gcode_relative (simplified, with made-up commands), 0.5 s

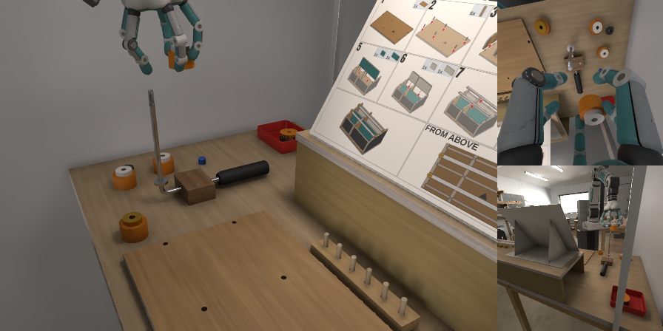R 574 -132 288, 14 -5 -99, 94 -30 15, 77, tips 0 -46 147, 44 -14 146, 28 37 147, -28 38 147, -44 -14 146. Base. Camera -103 -497 455, 85 26 -45, 30 -96 0

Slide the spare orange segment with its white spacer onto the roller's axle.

G91 G1 X3.1 Y-0.3 Z-1.7 A0.0 B0.1 C0.0 S61.9
M100 (middle) -1.0 1.1 -0.6
M100 (base) -21.6 1.0 0.0
